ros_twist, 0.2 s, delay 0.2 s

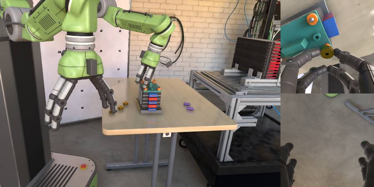R 411 -423 885, 0 0 -100, 61 79 0, 126, tips 18 -74 147, 18 74 147, -18 74 147, -18 -74 147. L 481 30 836, -28 3 -96, -11 -99 0, 21, tips 19 18 147, 18 -19 147, -18 -7 143, -18 7 143. Base. Camera 606 -846 1099, -14 93 -33, 98 17 5

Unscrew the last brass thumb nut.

right_twist: {linear: {x: 0.000, y: 0.000, z: 0.000}, angular: {x: 0.00, y: 0.00, z: 0.00}}
right_gripper: {position: 0.126}
right_thumb: {thumb_x: 0.000, thumb_y: 0.000, thumb_z: 0.000}
right_index: {index_x: 0.000, index_y: 0.000, index_z: 0.000}
right_middle: {middle_x: 0.000, middle_y: 0.000, middle_z: 0.000}
right_ring: {ring_x: 0.000, ring_y: 0.000, ring_z: 0.000}
left_twist: {linear: {x: 0.013, y: 0.031, z: 0.001}, angular: {x: -0.01, y: 0.00, z: -2.00}}
left_gripper: {position: 0.031}
left_thumb: {thumb_x: 0.000, thumb_y: 0.026, thumb_z: 0.000}
left_index: {index_x: 0.000, index_y: -0.024, index_z: 0.000}
left_middle: {middle_x: 0.000, middle_y: -0.039, middle_z: 0.004}
left_ring: {ring_x: 0.000, ring_y: 0.034, ring_z: 0.004}
cmd_vel: {linear: {x: 0.000, y: 0.000}, angular: {z: 0.00}}
